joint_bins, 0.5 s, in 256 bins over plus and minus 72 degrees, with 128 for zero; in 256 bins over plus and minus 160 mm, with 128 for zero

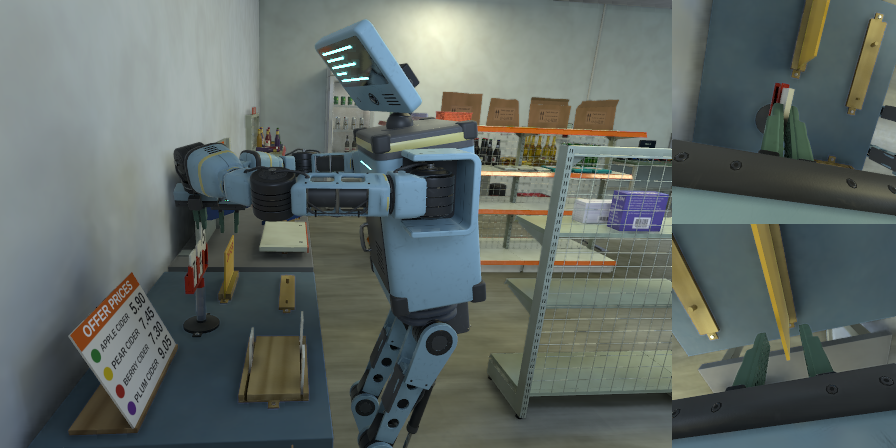R joints 90 46 -80 86 -98 91 129, 521 -302 200, 1 0 -100, 100 1 1, 35. L joints 97 1 -76 53 92 -83 -39, 563 -64 283, 0 -36 -93, -100 0 0, 4. Torso joints 505. Base. Camera 313 1137 619, -11 -96 -26, -99 10 4

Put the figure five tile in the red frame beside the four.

128 128 128 128 128 128 128 80 122 128 126 129 124 133 127 0 128 128 128 128
